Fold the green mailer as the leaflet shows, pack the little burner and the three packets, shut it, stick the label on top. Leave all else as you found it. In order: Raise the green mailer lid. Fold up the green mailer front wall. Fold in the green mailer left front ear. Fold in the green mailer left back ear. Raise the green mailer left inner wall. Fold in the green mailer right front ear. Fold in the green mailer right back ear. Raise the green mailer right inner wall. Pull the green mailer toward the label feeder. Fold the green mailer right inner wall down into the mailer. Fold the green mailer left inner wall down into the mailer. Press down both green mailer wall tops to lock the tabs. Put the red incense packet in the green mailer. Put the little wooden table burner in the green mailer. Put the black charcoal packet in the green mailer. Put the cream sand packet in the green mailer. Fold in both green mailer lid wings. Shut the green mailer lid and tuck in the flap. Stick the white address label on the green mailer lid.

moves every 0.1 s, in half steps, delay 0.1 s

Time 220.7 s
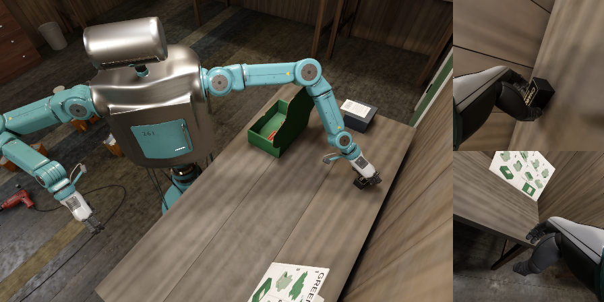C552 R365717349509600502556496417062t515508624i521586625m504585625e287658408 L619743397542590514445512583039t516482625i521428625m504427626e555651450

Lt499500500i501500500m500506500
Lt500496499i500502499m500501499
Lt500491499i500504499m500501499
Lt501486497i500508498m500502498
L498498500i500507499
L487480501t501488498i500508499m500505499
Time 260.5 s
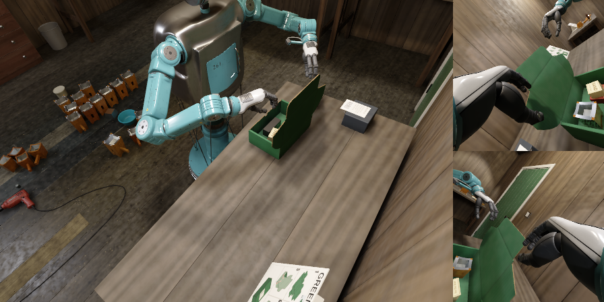C552 R523668429559577526575436518020t515529625i521565625m504564626e416682419 L574686494504583445496555583063t515492624i521414626m504413626e563685608

R562456505501488478500 L593488467496466507500
R562454505503488478500 L592488463498466508500
R560454505503486478500 L592488463499466506500
R556458506500488480500 L585490466499468506500
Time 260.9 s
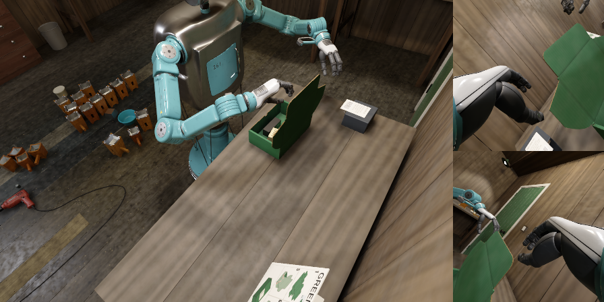C552 R538656430568564534560424525020t515529625i521565625m504564626e437684420 L597682488514582445469557576063t515492624i521414626m504413626e566688594

R536474504501494486500 L554496477499480504500
hold
hold
R498500500500500500500
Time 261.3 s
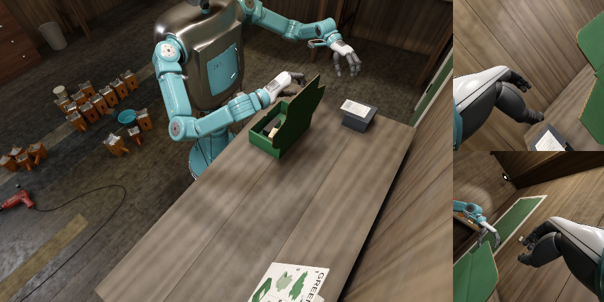C552 R544651431572558538552419527020t515529625i521565625m504564626e443684422 L606681485519582446459556572063t515492624i521414626m504413626e567689589

hold
hold
R519514516500506498500
R540530531501510494500e507524514
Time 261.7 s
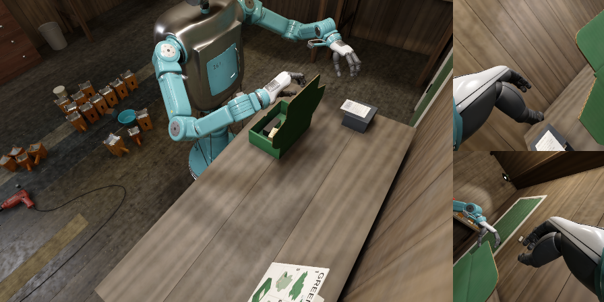C552 R545651431572558537552419527020t515529625i521565625m504564626e444684422 L606681484519582446459556572063t515492624i521414626m504413626e567689589

R549538537504512493500
R546534535504512493500
R533524528501508494500 L500498500
R520518521501506494500
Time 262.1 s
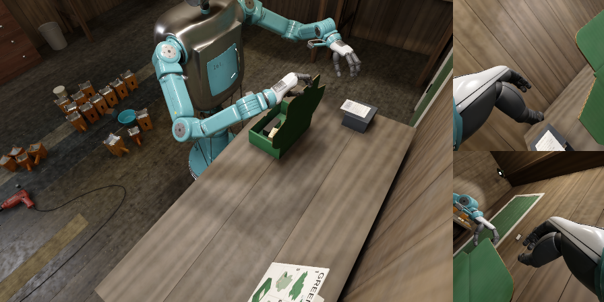C552 R555659439578554532550416521020t515529625i521565625m504564626e447690426 L606681484519582446459556572063t515492624i521414626m504413626e567689589

R498520518503504495500
R479528520504502493500
R469528520505500489500
R469528522505500487500
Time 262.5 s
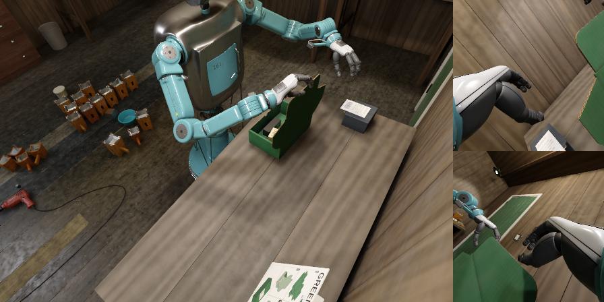C552 R553663443581549531546413518018t515532624i521565625m504564626e442697430 L606681484519582446459556572063t515492624i521414626m504413626e567689589

R471538522505498485500
R474546523507498485500t500490502
R482554518507500487500t500483503
R491564512504500491500t501478505
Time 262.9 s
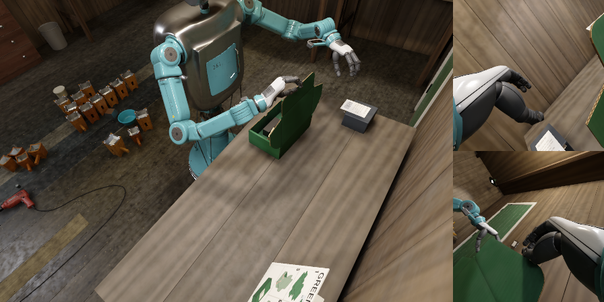C552 R546666447586538533535407514002t515548620i521565625m504564626e436706438 L606681485519582446459557572063t515492624i521414626m504413626e567689589

R503574505503498495500t500470506
R509558498t499474504
R510548494t498481502
R512546490
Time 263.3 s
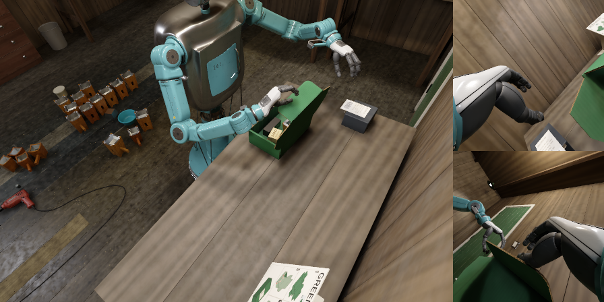C552 R546677448587535534532406512024t517526625i521565625m504564626e435712445 L606682484519582446459556572063t515492624i521414626m504413626e567689589

R515548487t498493500
R518548485t497495500
R519548486t497496500
R518538485t499498500i500499500
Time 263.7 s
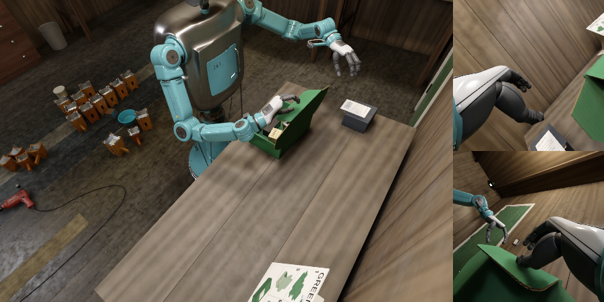C552 R549686446588534535531406512025t516525625i521565625m504564626e439714451 L606681485519582446459556572063t515492624i521414626m504413626e567689589

R501496496t500505499i500496499m500499499
R480452508t500507499i500495499m500498499e475488476
R462434498t500504499i500498499m500500499e463482461
R453434480t499498500i500504500m500503500
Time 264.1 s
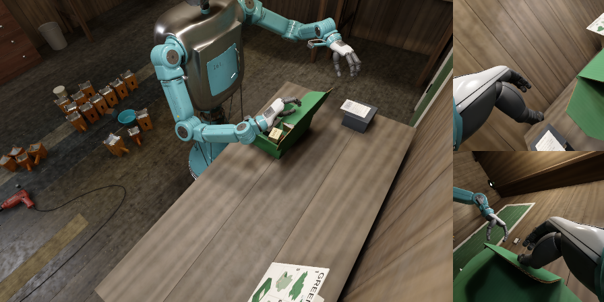C552 R548685445587534535532406512018t516529624i521561625m504563625e438713449 L606681485519582446459556572063t515492624i521414626m504413626e567689589

R452440465500502500500t499490501i500512501m500510501
R454446457501504504500t499495501i500507501m500504501
R462460451502512511500t500492500i500508500m500507500
R472472443502520519500t500498500i500502500m500502500
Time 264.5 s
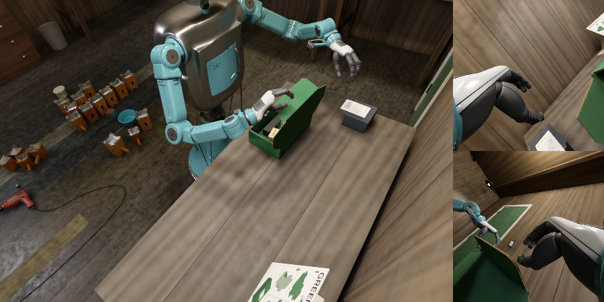C552 R538672439587536533534407512030t515525624i521569625m504570626e430709440 L606681484519582446459556572063t515492624i521414626m504413626e567689589

R483484445503524523500t500493500i500507500m500507500
R491492449503526525500t500498500i500502500m500502500e448430439
R492496453503526525500t500493500i500507500m500507500e455426445
R492494453503526523500t500498500i500502500m500502500e468436458
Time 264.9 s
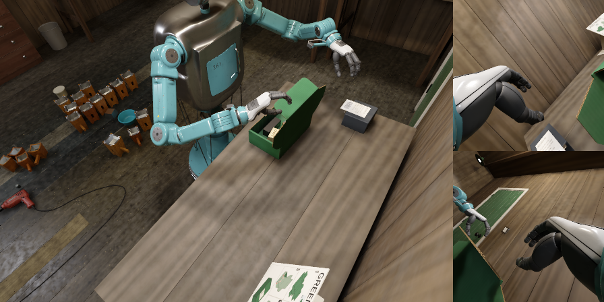C552 R534668425584551517552414502040t515520624i521575625m504575625e416692425 L606681484519582446459556572063t515492624i521414626m504413626e567689589

R494494452503526523500t500493500i500506500m500506500e487458475
R495494450503526523500t500498500i500502500m500501500
R495494450505526526500t500494500i500505500m500505500
R495494450505526526500t500498500i500502500m500502500
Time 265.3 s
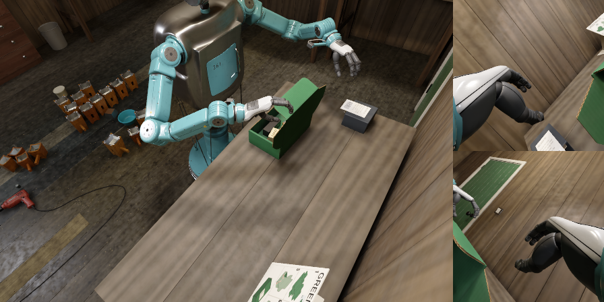C552 R532667415576565503565425490050t515514624i521580625m504579625e416686421 L606681485519582446459556572063t515492624i521414626m504413626e567689589

R495494450503528525500t500495500i500505500m500505500
R495500450503528523500t500498500i500502500m500502500
R498518452502524521500t500496500i500504500m500504500
R501540457502520519500
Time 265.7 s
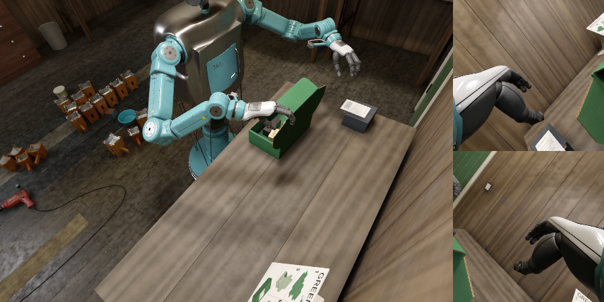C552 R531668403563577491574438474058t515510624i521584625m504584625e421683419 L606681485519582446459556572063t515492624i521414626m504413626e567689589

R506564471501512513500
R507574485
R505550495
R502518498
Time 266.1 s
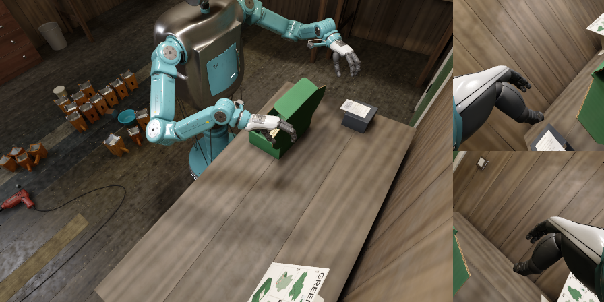C552 R531681398556582488576444468063t515508624i521586625m504586625e421686421 L606681484519582446459556572063t515492624i521414626m504413626e567689589

hold
hold
R515526507500502500500 L500524480
R529550517500504500500 L498548461500498500500
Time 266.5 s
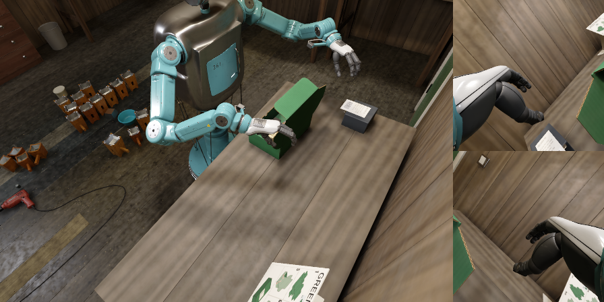C552 R532682398556582487576443468063t515508624i521586625m504586625e422688422 L606682484519582446459557572063t515492624i521414626m504413626e567690588

R522562529500504500500 L483562466
R508556539 L467558483
R498540536 L464542496
R496524530 L469528501
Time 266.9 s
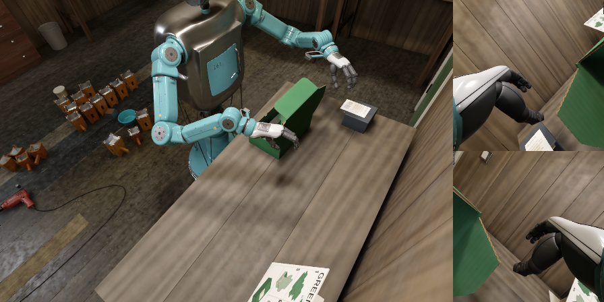C552 R536694404556582486575443467063t515508624i521586625m504586625e423696427 L602694478519582446459556571063t515492624i521414626m504413626e562697585

R487512532 L465514509
R478504542 L455504517
R471500547 L450498524
R473498547 L450498522t501501500
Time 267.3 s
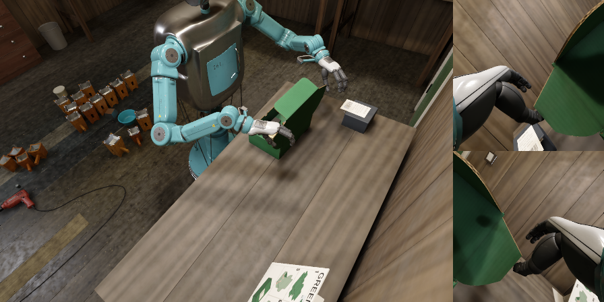C552 R533696411556582486575443467063t515508624i521586625m504586625e420698429 L595696480520582446459557571063t514492624i521414626m504413626e559699588

R483498551502500500500t502500500 L448498511500502502500
R492496554506498499500 L447496501499504506500
R506498548518490502500t509502501 L453498490500508516500t508498501
R517504536528484504500t510503501 L465504482502514527500t510497501
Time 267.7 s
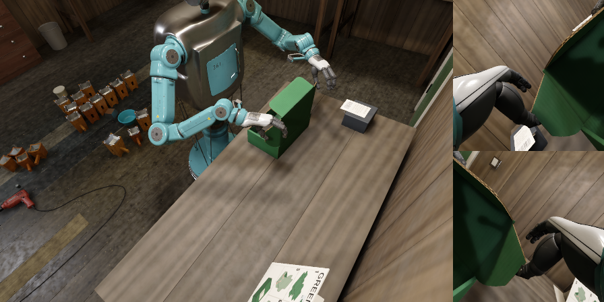C552 R528696422556582489576444467066t509505623i521586625m504586625e418701432 L583696483516582446459556572066t509495624i521414626m504413626e556702591

R520506523534482505500t509504501 L476506478503518533500t509496501
R518506520534482505500 L480506479502520535500
R517504518534482505500t505503501 L484504480501518535500t505496500
R517504518534480505500 L486504481501518533500t504496500
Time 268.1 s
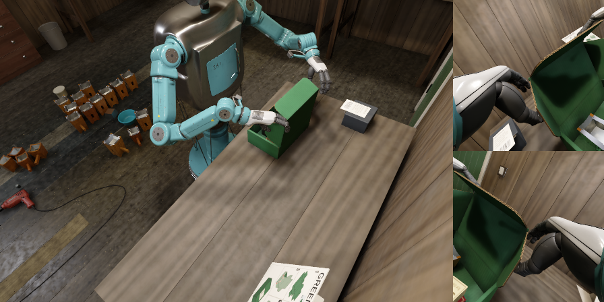C552 R532697429551584516583456465064t516507624i521586625m504586625e421697428 L577697479489584447457544579064t516493625i521414626m504413626e560698588

R518504518532480503500 L484506480501520533500
R518506520531482501500t503503500 L482506480499520531500t501498500
R507506522521482490500t501501500i500499500 L479506491487518520500t500499500
R493506521509484475500t499501500 L478506507474514507500
